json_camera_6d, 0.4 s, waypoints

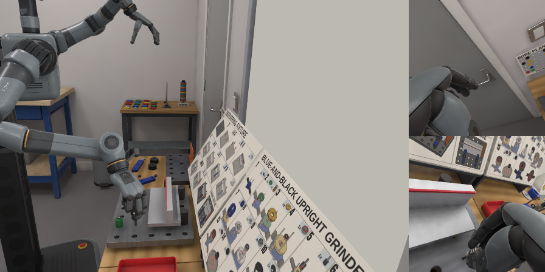R -212 236 882, -5 95 31, 71 25 -66, 5, tips 17 36 123, 24 58 125, 6 57 125, -14 42 56. L -281 -449 1362, -4 95 32, -91 10 -41, 96, tips 17 13 122, 29 -106 123, 6 -107 125, -18 -107 121. Base. Camera 1412, 4 -95 -32
{"right": {"position": [-0.212, 0.236, 0.882], "rotation": [0.703, -0.188, 0.686, 0.710, 0.251, -0.658], "gripper": 0.005, "thumb": [0.017, 0.036, 0.123], "index": [0.024, 0.058, 0.125], "middle": [0.006, 0.057, 0.125], "ring": [-0.014, 0.042, 0.056]}, "left": {"position": [-0.281, -0.449, 1.362], "rotation": [0.422, 0.311, -0.852, -0.905, 0.098, -0.413], "gripper": 0.096, "thumb": [0.017, 0.013, 0.122], "index": [0.029, -0.106, 0.123], "middle": [0.006, -0.107, 0.125], "ring": [-0.018, -0.107, 0.121]}, "base": [0.000, 0.000, 0.000]}

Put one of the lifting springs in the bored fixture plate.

{"right": {"position": [-0.213, 0.246, 0.886], "rotation": [0.703, -0.188, 0.686, 0.709, 0.251, -0.659], "gripper": 0.000, "thumb": [0.018, 0.045, 0.120], "index": [0.024, 0.052, 0.123], "middle": [0.006, 0.052, 0.122], "ring": [-0.014, 0.043, 0.056]}, "left": {"position": [-0.282, -0.449, 1.362], "rotation": [0.422, 0.311, -0.852, -0.906, 0.100, -0.412], "gripper": 0.096, "thumb": [0.017, 0.013, 0.122], "index": [0.029, -0.106, 0.123], "middle": [0.006, -0.107, 0.125], "ring": [-0.018, -0.107, 0.121]}, "base": [0.000, 0.000, 0.000]}
